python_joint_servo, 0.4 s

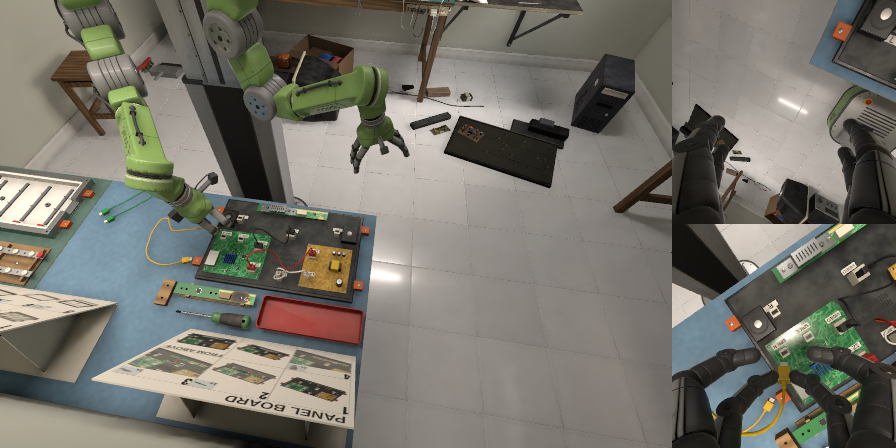R joints -38 -5 59 38 55 -120 22, 379 112 113, -23 14 -96, 53 85 0, 44, tips 18 -30 130, 18 30 131, -18 13 145, -18 -14 145. L joints 72 -19 27 111 43 -144 90, 127 525 175, -17 20 -96, 34 -90 -25, 126, tips 18 74 147, 18 -74 147, -18 -74 147, -18 74 147. Torso joints 814. Base. Camera 799 501 825, -55 -8 -83, -16 99 1
right.servo_j([-0.656, -0.092, 1.036, 0.658, 0.965, -2.091, 0.381])
right.gripper.move(0.044)
right.move_thumb(0.018, -0.030, 0.130)
right.move_index(0.018, 0.030, 0.131)
right.move_middle(-0.018, 0.013, 0.145)
right.move_ring(-0.018, -0.014, 0.145)
left.servo_j([1.259, -0.324, 0.466, 1.943, 0.745, -2.507, 1.573])
left.gripper.move(0.126)
left.move_thumb(0.018, 0.074, 0.147)
left.move_index(0.018, -0.074, 0.147)
left.move_middle(-0.018, -0.074, 0.147)
left.move_ring(-0.018, 0.074, 0.147)
torso.move(0.814)
base.move(0.000, 0.000, 0.000)

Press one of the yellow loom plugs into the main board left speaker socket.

right.servo_j([-0.930, -0.065, 0.945, 0.753, 0.592, -1.973, 0.293])
right.move_index(0.018, 0.030, 0.130)
right.move_middle(-0.018, -0.005, 0.136)
right.move_ring(-0.018, 0.004, 0.137)
left.servo_j([1.258, -0.326, 0.468, 1.945, 0.746, -2.508, 1.575])
